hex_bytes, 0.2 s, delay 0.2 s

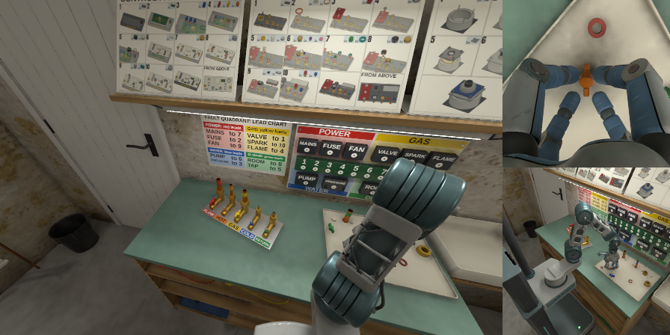R 421 697 350, 0 100 0, 19 0 98, 30, tips 0 -24 157, 24 0 158, 0 25 158, -24 0 158. Base. Camera 735, 0 61 79, 100 0 0

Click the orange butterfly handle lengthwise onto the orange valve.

80680080E800800800CF8800800800800800800800800800800800800800800800
